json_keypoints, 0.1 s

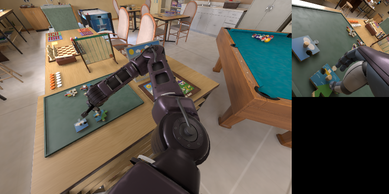R 472 -197 64, 1 0 -100, 100 -10 1, 31, tips 12 18 105, 20 61 105, 5 61 106, -8 34 55, -18 33 50. Base. Head -60 48. Camera 90 -71 509, 33 -58 -74, -87 -50 0
{"arm": {"points": [471.1, -196.6, 183.6, 446.4, -194.5, 63.4, 497.2, -199.4, 63.7], "thumb": [12.4, 17.5, 104.6], "index": [20.1, 60.9, 105.2], "middle": [5.3, 61.4, 105.5], "ring": [-8.0, 33.5, 55.5], "little": [-18.3, 32.6, 49.6]}, "base": [0.0, 0.0, 0.000], "head": [-1.047, 0.836]}

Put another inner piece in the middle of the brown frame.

{"arm": {"points": [468.9, -196.8, 183.1, 444.2, -194.7, 63.0, 495.0, -199.5, 63.3], "thumb": [12.4, 17.8, 104.5], "index": [20.1, 60.8, 105.2], "middle": [5.2, 61.5, 105.5], "ring": [-8.0, 33.4, 55.5], "little": [-18.0, 32.6, 49.0]}, "base": [0.2, 0.1, 0.000]}
